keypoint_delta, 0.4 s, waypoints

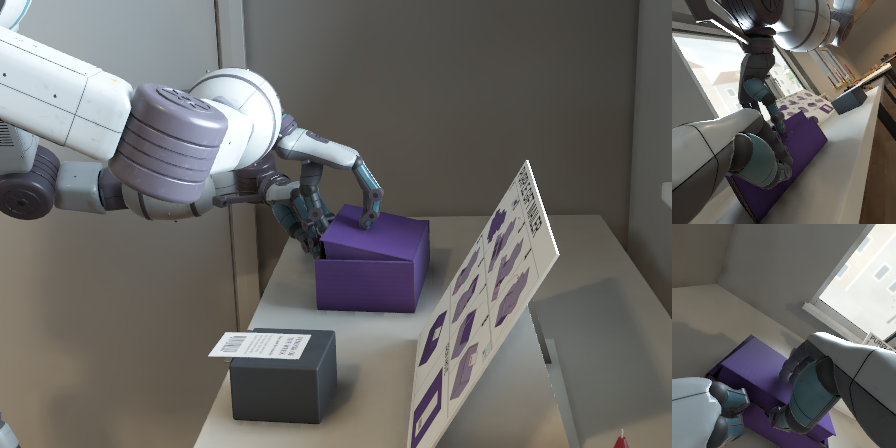R -2 425 1532, 16 99 -3, 97 -16 -16, 51, tips 21 22 153, 30 92 155, 6 94 154. L -50 495 1595, 39 74 -54, -43 67 61, 0, tips 21 -52 153, 30 -67 155, 6 -63 154. Base. Camera 543, -1 27 96, 100 4 0

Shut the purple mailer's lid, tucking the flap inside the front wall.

R514502498462493506473513504t500499500i499505500m499502500 L500499500t500497499i500503500m500500500 B500500500
